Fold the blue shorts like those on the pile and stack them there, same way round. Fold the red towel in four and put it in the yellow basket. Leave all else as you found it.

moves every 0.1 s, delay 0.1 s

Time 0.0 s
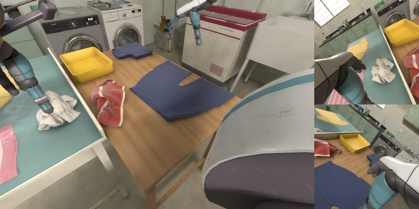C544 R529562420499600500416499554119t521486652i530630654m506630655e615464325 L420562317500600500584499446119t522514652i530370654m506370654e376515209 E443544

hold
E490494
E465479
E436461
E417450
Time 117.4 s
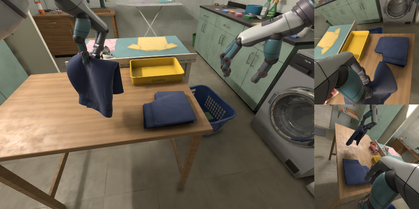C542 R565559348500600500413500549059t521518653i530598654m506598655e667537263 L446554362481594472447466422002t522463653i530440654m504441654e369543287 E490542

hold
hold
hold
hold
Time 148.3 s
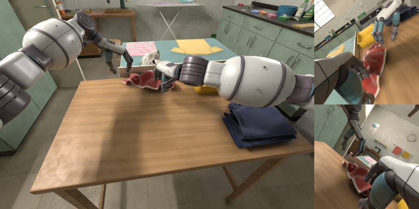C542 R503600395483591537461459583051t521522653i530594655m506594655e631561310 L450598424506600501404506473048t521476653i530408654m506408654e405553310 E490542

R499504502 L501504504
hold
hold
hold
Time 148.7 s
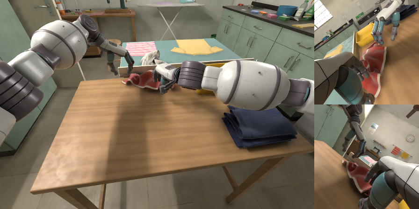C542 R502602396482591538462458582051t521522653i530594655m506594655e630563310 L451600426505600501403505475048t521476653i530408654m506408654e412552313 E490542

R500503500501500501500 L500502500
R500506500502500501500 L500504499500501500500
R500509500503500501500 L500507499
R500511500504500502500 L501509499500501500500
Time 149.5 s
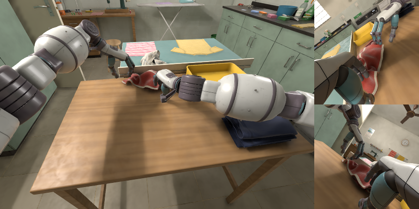C542 R502608396479587546464450579051t521522653i530594655m506594655e631570307 L451606425505600501403505477048t521476653i530408654m506408654e413555313 E490542

R497502505e498500502 L500508500
R496502508501500501500e496499504 L500508500
R495502511t500499500 L500508500
R494502512501500500500 L500508500
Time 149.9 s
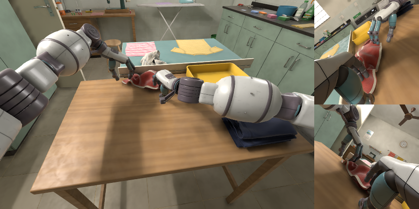C542 R501609399478585548465447578050t522524653i530594655m506594655e629572308 L451610425505600501403505478048t521476653i530408654m506408654e413557313 E490542

R494502513 L500506501
R495502513t500498500 L500505501
R495502510 L500503500
R496502507t499497501 L500502500
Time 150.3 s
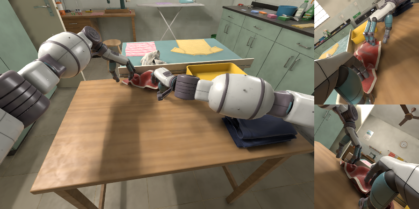C542 R499609404478585548465447577050t522524653i530594655m506594655e627572310 L451612425505600501403505478048t521476653i530408654m506408654e414558313 E490542

R498502504
L500501500
hold
hold
hold
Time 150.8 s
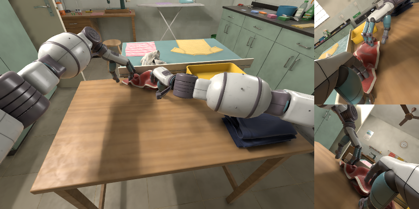C542 R498608405478585548465447577050t521523654i530594655m506594655e625572311 L451612425505600501403505478048t521476653i530408654m506408654e413558313 E490542

hold
Rt500497500 L500501501
hold
L501501501
L500501501
Rt500497500
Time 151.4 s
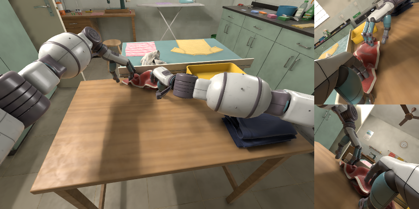C542 R498608405478585548465447577051t521522653i530594655m506594655e625572311 L452612425505600501403505478048t521476653i530408654m506408654e414558313 E490542

hold
Rt500503500i500497500m500496500
Rt500505500i500495500m500495500
Ri500495500m500495500
Rt500504500i500495500m500495500
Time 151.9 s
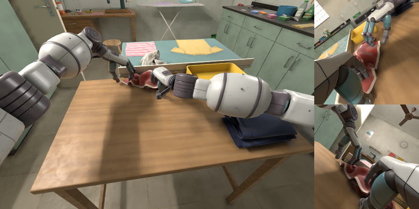C542 R498609405478585548465447577046t521525653i530591655m506591655e625572311 L451612425505600501403505478048t521476653i530408654m506408654e414558313 E490542

Rt500503500i500495500m500495500
Rt500503500i500495500m500495500
Rt500504500i500495500m500495500
Rt500504500i500495500m500495500
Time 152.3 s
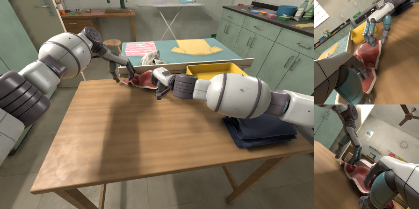C542 R498609405478585548465447577035t521529653i530585655m506585655e625573311 L451612425505600501403505478048t521476653i530408654m506408654e414558313 E490542

Rt500504500i500495500m500495500
Rt500504500i500495500m500494500
Rt500504500i500495500m500494500
Rt500505500i500495500m500494500
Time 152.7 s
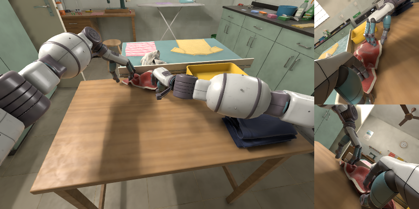C542 R498609405478585548465447577025t522534653i530579655m506579655e625573311 L451612425505600501403505478048t521476653i530408654m506408654e414558313 E490542

Rt500505500i500495500m500494500
Rt500505500i500494500m500494500
Rt500505500i500494500m500494500
Rt500505500i500494500m500494500
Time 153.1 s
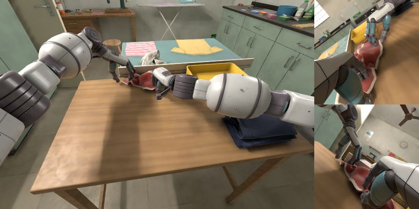C542 R498609405478585548465447577013t522539653i530573655m506572655e625573311 L451612425505600501403505478048t521476653i530408654m506408654e414558313 E490542

Rt500505500i500494500m500494500
Rt499505500i500494500m500493499
Rt499505500i500493499m500493499
Rt500506500i500493499m500495499
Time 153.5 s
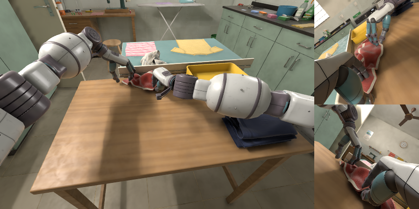C542 R498609405478585548465447577001t522544654i530567655m506565655e625573311 L451612425505600501403505478048t521476653i530408654m506408654e414558313 E490542

hold
Rt501517495i499488496m501494497
Rt503531488i499479491m501489494
Rt505542481i498472487m501486492
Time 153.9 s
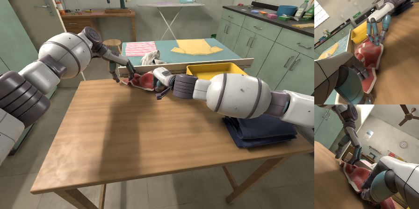C542 R498609405478585548465447577000t521544655i530564655m506562655e625573311 L451612425505600501403505478048t521476653i530408654m506408654e414558313 E490542

hold
hold
hold
Rt505539482
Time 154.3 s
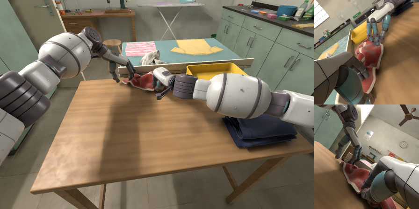C542 R498609405478585548465447577000t521546654i531563655m504559654e625573311 L451612425505600501403505478048t521476653i530408654m506408654e414558313 E490542

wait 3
L500501500
L500502500
L500503500
L501504500
L501504500
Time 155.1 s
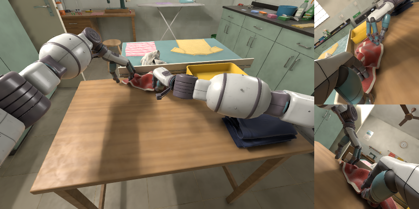C542 R498609405478585548465447577000t521546654i531563655m504559654e625573311 L451613425505600501403505478048t521476653i530408654m506408654e414559313 E490542

L500503500
L500503500
L500503500
L500504501
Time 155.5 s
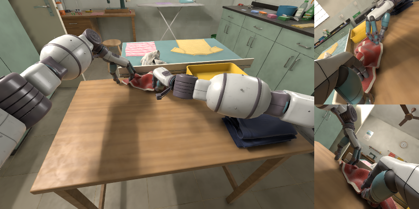C542 R498609405478585549465447577000t521546654i531563655m504559654e625573311 L452614425505600501403505478048t521477653i530408654m506408654e414559313 E490542

hold
L500504500
hold
hold
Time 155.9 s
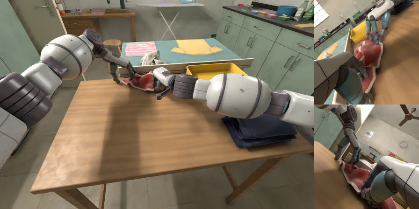C542 R498609405478585549465447577000t521546654i531563655m504559654e625573311 L452614425505600501403505478048t521477653i530408654m506408654e415559313 E490542

Lt500498500i500501500m500502500
Lt500495500i500505500m500505500
hold
Lt500495500i500504500m500505500
Lt500495500i500504500m500505500
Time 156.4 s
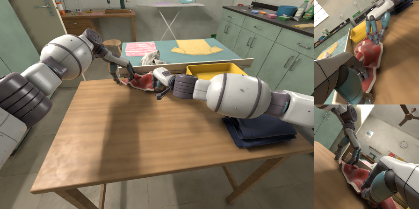C542 R498609405478585549465447577000t521546654i531563655m504559654e625573311 L452614425504600501403505478044t521475653i530411654m506411654e415559313 E490542

Lt500494500i500504500m500505500
Li500504500m500505500
Lt500493500i500505500m500505500
Lt500493499i500505500m500505500
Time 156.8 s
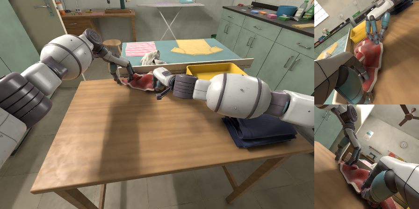C542 R498609405478585549465447577000t521546654i531563655m504559654e625573311 L452614425504600501403505478036t521472654i530416654m506417654e415559313 E490542

Lt500493499i500505500m500505500
Lt500493499i500505500m500505500
Li500505500m500505500
Lt500496500i500505500m500505500
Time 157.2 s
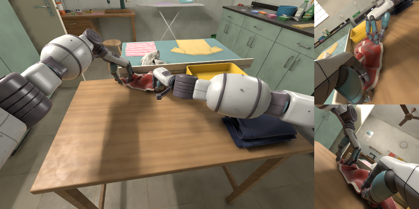C542 R498609405478585549465447577000t521546654i531563655m504559654e625573311 L452615425505600501403505478023t521466653i530422655m506424655e415559313 E490542

Lt500496500i500505500m500505500
L499504500t500496500i500505500m500505500
Lt500495500i500506500m500505500
Lt500495500i500506500m500505500
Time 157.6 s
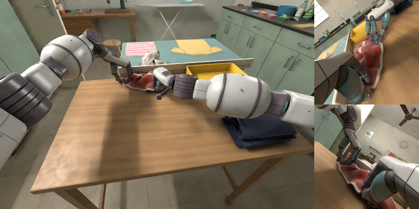C542 R498609405478585549465447577000t521546654i531563655m504559654e625573311 L452615425505600501403505478014t521462653i530427655m506429655e414560313 E490542

Lt500495500i500506500m500505500
L499505501500500500500t500495500i500507500m500505500
Lt500495500i500507499m500505500
Lt500494500i500508499m500506500
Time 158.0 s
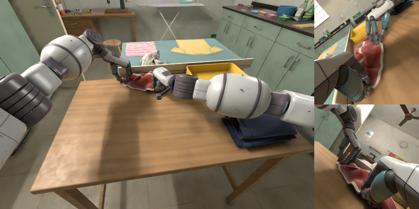C542 R498609405478585549465447577000t521546654i531563655m504559654e625573311 L452614425506600502403506478005t521458654i530432656m506434655e415560313 E490542

L499504500t500497499i500505498m500502499
Lt502483495i499514495m501506497
L498505500t503468488i498521491m501511494
Lt505458482i498526487m501515492
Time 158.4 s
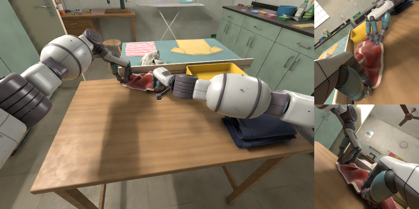C542 R498609405478585549465447577000t521546654i531563655m504559654e625573311 L452614425505600502403506478002t521459654i530437655m506436655e414560313 E490542

Lm501514493
Li496523488
Li497524488
hold
